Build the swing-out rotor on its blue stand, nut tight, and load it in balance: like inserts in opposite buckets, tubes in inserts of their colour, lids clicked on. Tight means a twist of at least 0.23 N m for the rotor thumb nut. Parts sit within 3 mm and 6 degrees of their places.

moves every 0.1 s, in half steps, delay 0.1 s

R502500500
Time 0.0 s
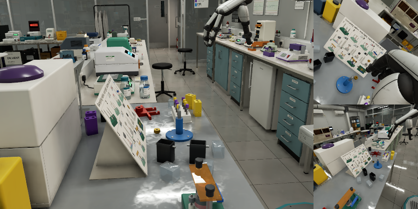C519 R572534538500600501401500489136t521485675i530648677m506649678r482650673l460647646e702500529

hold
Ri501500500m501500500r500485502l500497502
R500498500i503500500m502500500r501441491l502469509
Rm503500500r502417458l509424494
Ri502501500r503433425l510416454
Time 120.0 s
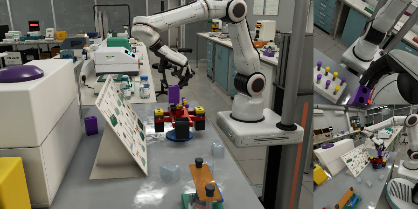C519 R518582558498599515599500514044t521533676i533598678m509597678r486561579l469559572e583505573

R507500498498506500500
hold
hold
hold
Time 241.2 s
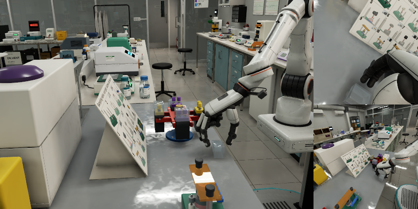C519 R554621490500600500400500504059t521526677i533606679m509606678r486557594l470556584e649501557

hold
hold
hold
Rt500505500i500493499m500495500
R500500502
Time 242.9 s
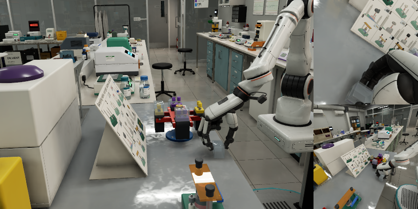C519 R554624490500600500400500504035t521538676i534593678m509594678r486557590l470556581e648502556

R501492502i498479493r500501496
R501472506r500501496l500501497
R500448510
R496422517r500501496l500501497
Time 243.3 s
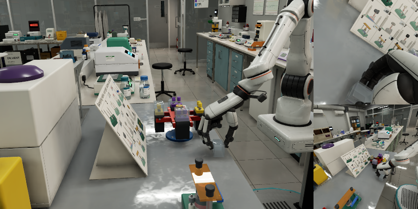C519 R554620491500600500400500504035t521538676i534593678m509594678r486558584l470557576e650501558

R494406525500498500500
R494396534r500501497l500501497
R494396535500498500500
R491396537500496498500r499502499l500501499
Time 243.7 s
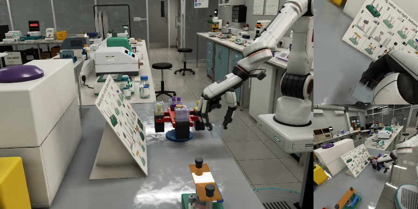C519 R553602495499600500400499503034t521538676i534593678m509594678r486558581l469558573e657500566

R490400541
R486408556500496498500
R483426572502494500500r500502499
R478460591502494500500
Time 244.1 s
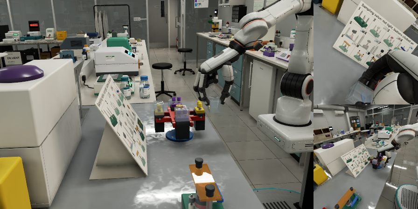C519 R551581505500600499400500500034t521538676i534593678m509594678r486560580l469559572e665500572

R474490601500494500500
R473514603500494500500
R477524595502494500500
R484524576502496500500
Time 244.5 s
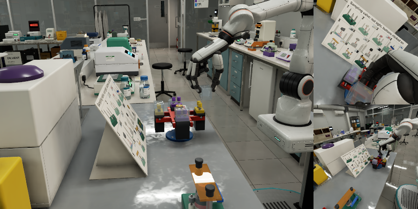C519 R546578525500600499400500495034t521538676i534593678m509594678r486561579l469559572e672501574

R489520553501498502500
R494510525
R498502510
hold
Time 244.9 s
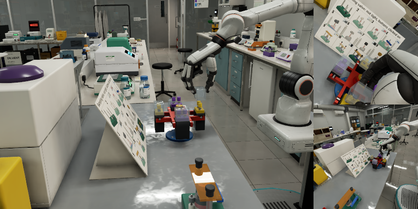C519 R543582537500600499400500493034t521538676i534593678m509594678r486561579l469559572e674501572

R502500500
R502502500
R501510502498500500500
R501520504
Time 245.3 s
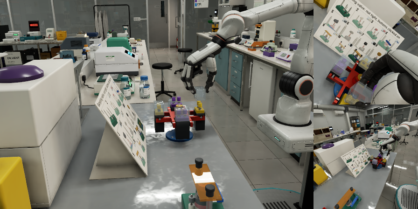C519 R543582537499600500400500493034t521538676i534593678m509594678r486561579l469559572e674501573

R501526504499500498500
R500528500
R500534500
R502542500
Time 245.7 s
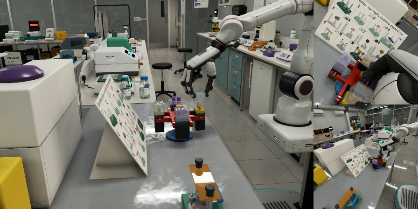C519 R543587537501600499400501493034t521538676i534593678m509594678r486561579l469559572e672501572

R501538502
R500526502
R500512502
R502504500
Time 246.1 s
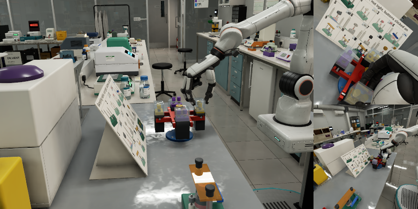C519 R543596537501600499400501493034t521538676i534593678m509594677r486561579l469559572e670500571

hold
hold
R501508502
R501514502
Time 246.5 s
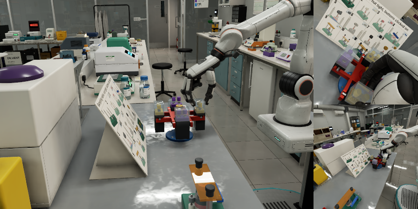C519 R543596537500600499400500493034t521538676i534593678m509594677r486561579l469559572e670501571

R501520502
R501526502
R501530502
R501530502
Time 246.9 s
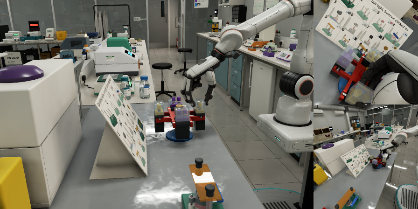C519 R543596537500600499400500493034t521537676i534593677m509593677r486561579l469559572e670500571

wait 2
R503520503
R503508503
R503498503
R501490502
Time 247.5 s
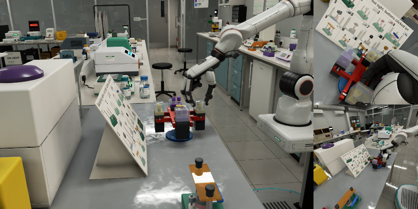C519 R543596537500600499400500493034t521537676i534593677m509593677r486561579l469559572e670501571

R501486502
R502484500
hold
hold
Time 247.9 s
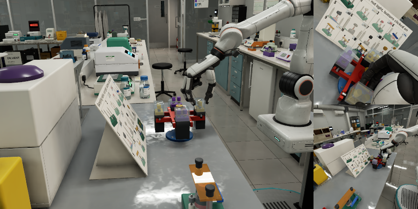C519 R543594537501600499400501493035t521537676i534593677m509593677r486561579l469559572e671501572

hold
R500502500
R500506500
R502508500
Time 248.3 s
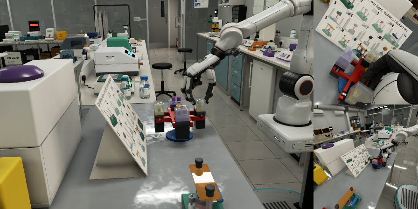C519 R543594537501600499400501493035t521537676i534593677m509593677r486561579l469559572e671501572

R502506500
hold
hold
hold
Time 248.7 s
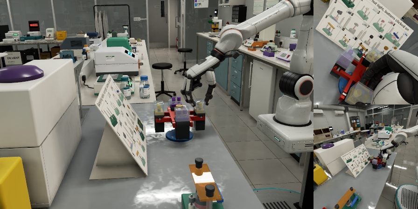C519 R543596537501600499400500493035t521537676i534593677m509593677r486561579l469559572e670500571

Rt502521495i498490498m499490497
R501496502t500499500i500499500m500499500
Ri500501500m500501500
R501496502t500499500i500501500m500501500
R502494500t500499500i500502500m500502500
Rt500498500i500502500m500502500
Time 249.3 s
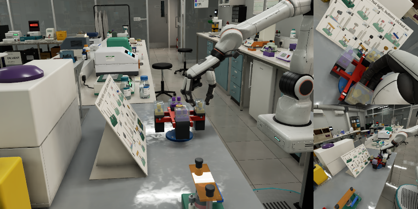C519 R543595537501600499400501493040t521534676i534595678m509595678r486561579l469559572e670501571

Rt500496500i500506500m500506500r500497504l501497503
Rt500497500r500498504l500498504
Rr500497509l501498508
Rt501500500r500499506l501500505
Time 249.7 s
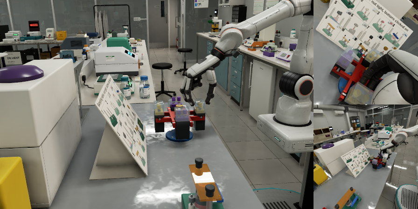C519 R543595537501600499400501493048t521531676i534600678m509600678r486559583l469557575e670501572

Rl501500503
Rr500500503l500500502
R499486504t500496500i500505500m500505500l500500502
R499462506r500500503l500500502
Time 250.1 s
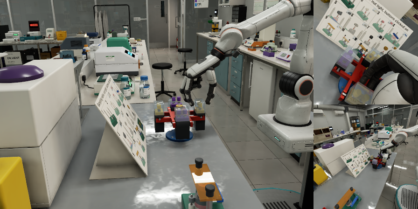C519 R543595537501600499400501493049t521531676i534601678m509601678r486558589l469557581e670501571

R496448524500502500500r500500503l500500502
R489448553500504500500
R481466580500506500500l501499501
R477498595500508500500l501499501
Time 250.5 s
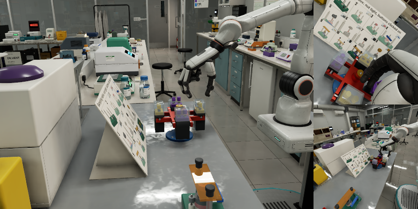C519 R542586542500600499400500494058t521527676i534606678m509606678r486558593l469557583e673501571

R475518603500510500500
R474522607502510500500
R474514609502510500500
R474510607502510500500
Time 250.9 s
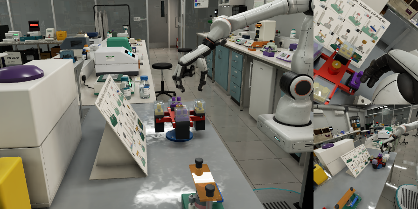C519 R536587563500600498400500500058t521527676i534606678m509606678r486558594l470556584e670500569

R475504605504510501500
R474502609504510501500
R474502607504508501500
R476508607502508500500
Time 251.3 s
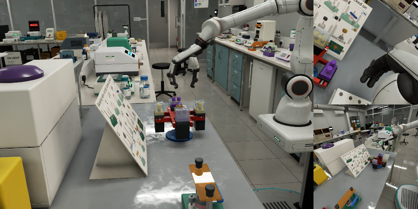C519 R531588586501600498400501507058t521527676i534606678m509606678r486558594l470556584e662500568

R477522604502510500500
R476538599503510503500
R477552593503508503500
R479560587504508501500
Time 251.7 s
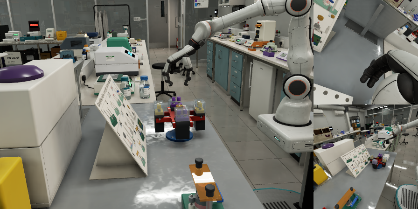C519 R525594611500600499401501514058t521527676i534606678m509606678r486558594l470556584e647501574

R482566582504508501500
R481566578503508503500
R486556567501506502500
R488542549502506500500
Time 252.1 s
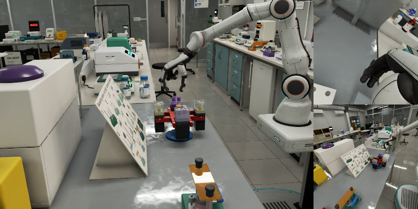C519 R521608629501600499402501519058t521527676i534606678m509606678r486558594l470556584e636505583

R493526529
hold
R502500500
hold
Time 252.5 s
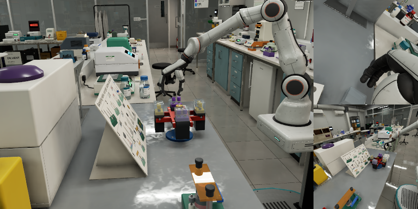C519 R519613635501600499402501521058t521527676i534606678m509606678r486558594l470556584e633506585

hold
hold
hold
R501498496
hold
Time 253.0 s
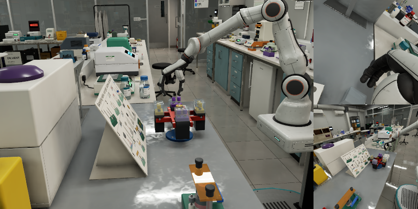C519 R519613635500600500402500521058t521527676i534606678m509606678r486558594l470556584e633506585

hold
hold
R502518499500498502500t500504500i500495500m500495500
R502536500500496502500
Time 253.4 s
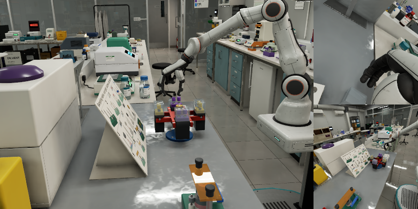C519 R519613634500600500402500521058t521527676i534606678m509606678r486558594l470556584e633506585

R502544500500496500500t500504500i500495500m500495500
R500536500t500503500i500495500m500495500
R502526499t500503500i500495500m500495500
R502514499t500503500i500495500m500495500
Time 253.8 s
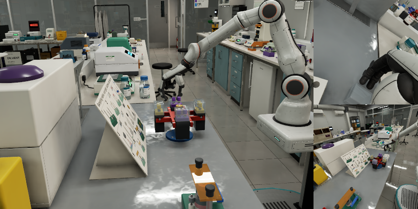C519 R519622634500600500402500519046t521532676i534598678m509599678r486558594l470556584e630507587

Rt500504500i500495500m500495500
R502500499t500504500i500495500m500495500
Rt500499500i500498500m500499500
Rt501514497i499493498m500494497r500500498l500500499
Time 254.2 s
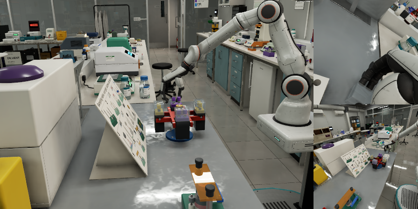C519 R519623634500600500402500519038t522534677i534593678m509594678r486558594l470556584e629508587

Rt502530492i498486496m499487495r500500496l501500496
Rt504542486i497481494m499481492r500500496
Rr500500496l501501496
R500496500t504541486i497479493m499480492r500500496l501501496
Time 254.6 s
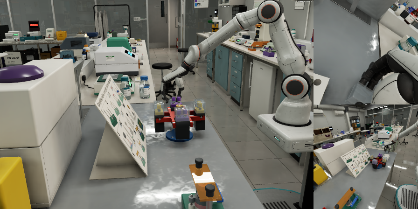C519 R519624634500600500402500519035t521537676i534593678m509593677r486557589l470556580e629508587

Rr500500496
R500496498r499501496l500501497
R503484497500502500500r499501496l500501497
R502462492500504500500
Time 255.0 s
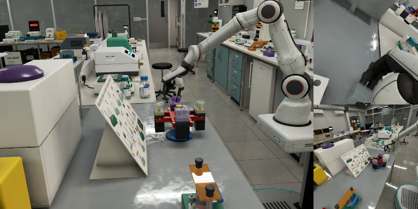C519 R519623634500600500402500519035t521537676i534592678m509593677r486558584l470557576e629508587

R502438482500508500500r500501497l500501497
R502418466502514500500
R503406455502520500500r500502498l500501498
R502402449500524498500
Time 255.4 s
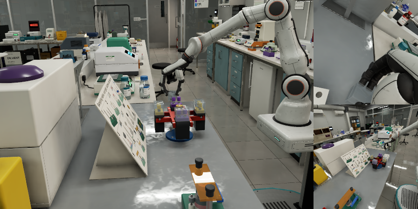C519 R519609629499600500404499527035t521537676i534592678m509593677r486559581l469559573e635505582

R502404447499526498500r499502498
R501402447500526498500
R501406443500526498500
R503414437500528498500
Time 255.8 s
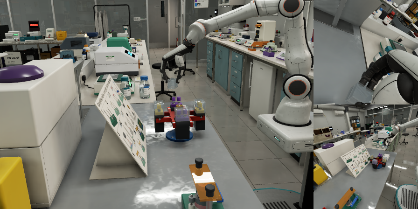C519 R519588618499600500411499545035t521537676i534592678m509593677r485561579l469559572e646501574

R503432429500532498500
R502456424499536498500
R500480422499536496500
R500492424501536496500
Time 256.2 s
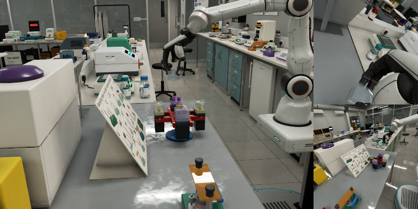C519 R520576603499600500425499567035t521537676i534592678m509593677r485561579l469559572e650500570

R502500424500536498500
R503502420499536498500
R502504422499536498500
R502508422499536498500
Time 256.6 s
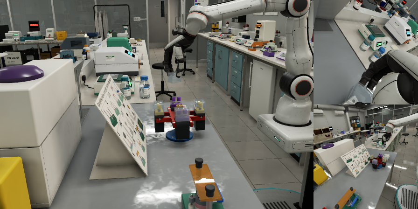C519 R520575586498600500446499584035t521537676i534592678m509593677r485561579l469559572e646501568

R502514422499536496500
R502518422499536496500
R502522424499534498500
R501522426499534498500
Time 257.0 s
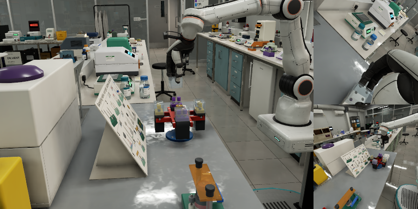C519 R520578570499600501472499596035t521537676i534592678m509593677r485561579l469559572e637503563

R501518435499530498500
R502514451499522498500
R503508472497514497500
R503504488
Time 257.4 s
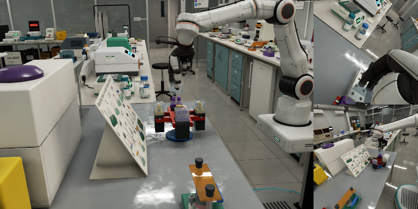C519 R520581558499600501492499600035t521537676i534592678m509593677r485561579l469559572e627507557

R502502499499500498500
hold
hold
hold
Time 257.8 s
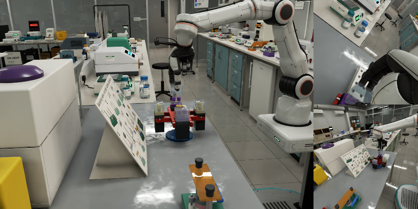C519 R520582557500600500493500600035t521537676i534592678m509593677r485561579l469559572e625508557

hold
R503498503
R503498505
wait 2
R504498501
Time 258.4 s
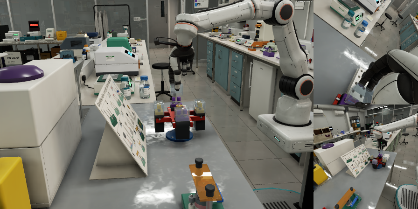C519 R520582557500600500493500600035t521537676i534592678m509593677r485561579l469559572e625508557

R504500501
R503508503497498503500
R503516503497498505500
R503520503
R503524503
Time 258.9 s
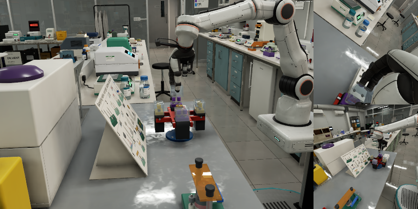C519 R520584557498600499492501600035t521537676i534592678m509593677r485561579l469559572e627507557

R501534502
R501542502
R501538502
R504524501
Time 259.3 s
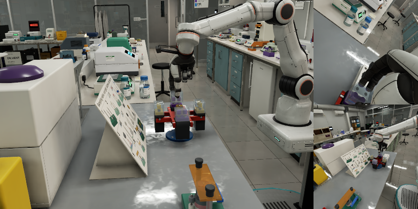C519 R520593557498600499492501600035t521537676i534592678m509593677r485561579l469559572e625508557

R504510501
hold
hold
hold
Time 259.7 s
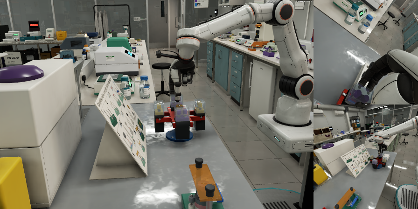C519 R520595557498600499492501600035t521537676i534592678m509593677r485561579l469559572e625508557

R501506502
R501514502
R502518500
R502524500
R502528500
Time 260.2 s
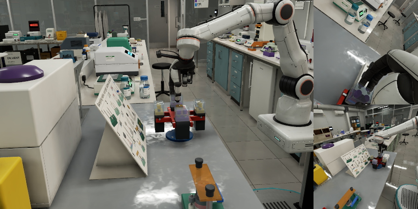C519 R520595557497600499492501600034t521537676i534592678m509592677r485561579l469559572e625508557

R503528503
R504530501
R504528501
R504518501
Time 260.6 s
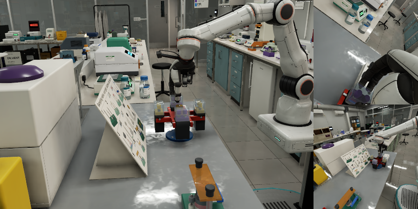C519 R520596557496600499492501600034t521537676i534592678m509592677r485561579l469559572e625508557

R504506501
R504496501
R504488501
R501484502
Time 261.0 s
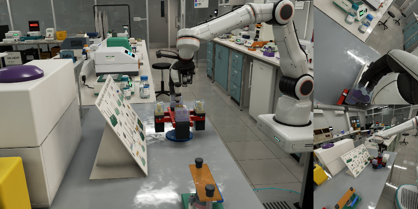C519 R520595557498600499492501600035t521536676i534592678m509592677r485561579l469559572e625508557

R500484502
R501490502
hold
hold
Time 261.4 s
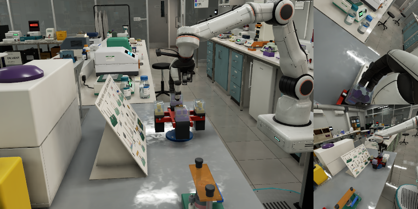C519 R520594557498600499492501600035t521536676i534592678m509592677r485561579l469559572e625508557

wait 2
R504500501
R504506501
R502506500
R501504502
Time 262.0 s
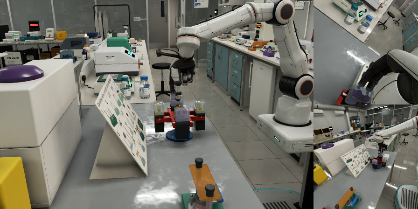C519 R520594557498600499492501600035t521536676i534592678m509592677r485561579l469559572e626508557

R503500503
hold
hold
R502498500
